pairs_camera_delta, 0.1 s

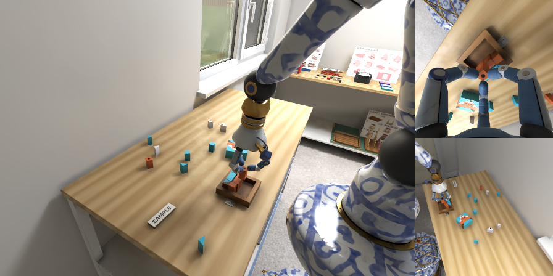R 106 90 635, -6 84 53, -96 -19 19, 19, tips 0 -19 132, 14 8 133, -15 8 133. Base. Camera 489, 5 -85 -52

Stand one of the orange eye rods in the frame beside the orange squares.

position x=+4 y=+12 z=-9 rotation rx=-0.5 ry=+0.2 rz=-0.3 grip=-15 thumb thumb_x=+0 thumb_y=+1 thumb_z=-1 index index_x=-3 index_y=-2 index_z=-2 middle middle_x=+3 middle_y=-1 middle_z=-2
